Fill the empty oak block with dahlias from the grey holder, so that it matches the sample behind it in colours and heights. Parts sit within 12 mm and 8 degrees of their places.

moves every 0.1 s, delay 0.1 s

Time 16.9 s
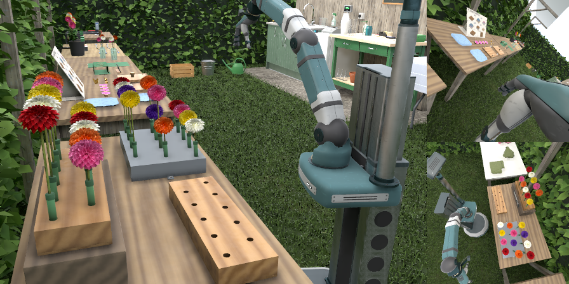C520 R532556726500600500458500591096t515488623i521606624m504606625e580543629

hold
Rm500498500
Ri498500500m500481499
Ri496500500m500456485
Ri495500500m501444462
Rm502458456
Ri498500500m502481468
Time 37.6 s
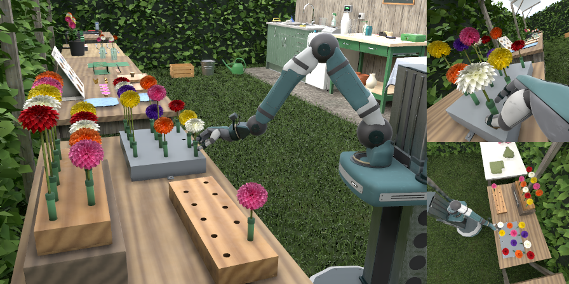C520 R484637616422547460454500589019t515523625i516570625m507543574e591544600

R500499500
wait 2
Rt500504499i500498499
R500500499t500508499i500494499m500500498
Rt500505500i500496500m499500500
Rt500503501
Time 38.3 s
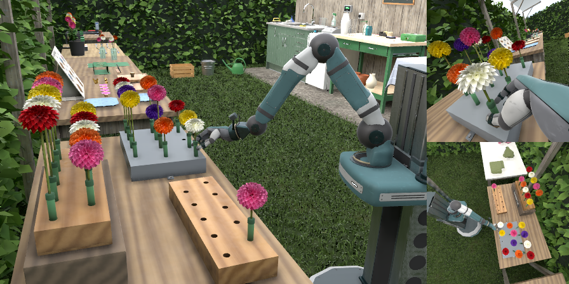C520 R484637616422547460454500589012t515528624i516567625m507544573e591544600

Rt500503501i500498501
Rt500504500i500497500m500500501
Rt500506499i500496500
Rt500506500i500495500
Rt499500500i500496500
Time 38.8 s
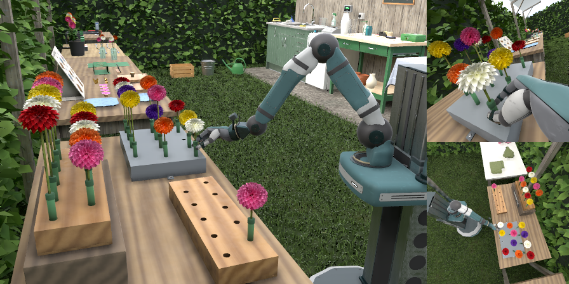C520 R484637616422547460454500589006t515532625i516564625m506543574e591544600

Rt500499500i500495500
Rt500504499i500498499
Rt501509497i501495498m500500499
Rt501513496i501493497m500500497
R500499500t501511497i501492498
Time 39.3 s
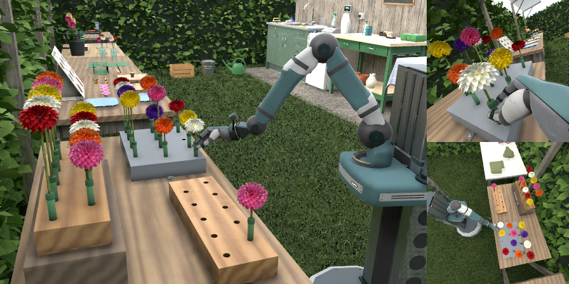C520 R484637616422547460454500589003t515534624i516561625m506543574e591544600

R500495500m500500497
R501489500m500500497
R502481499i501491497m500500497
R502474498m500500497
R501470499
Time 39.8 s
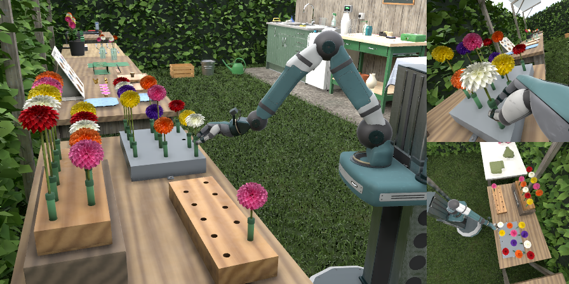C520 R484631616422547460454500589001t515536624i516560625m506544569e594542599

R501470498m500500497
R502475490500498500500
R504479480500496500500
R506480469500494500500m500500497
R507480460500493500500
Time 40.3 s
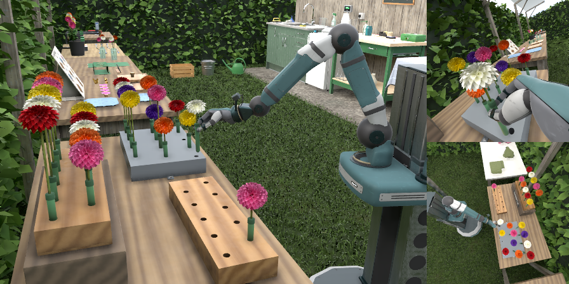C520 R486617610423547457451500587001t515536624i516560625m506544566e605536596

R508481454500491500500
R509482450500491500500m500501499
R510484449500490500500
R511487447500490500500
R511492446499489500500
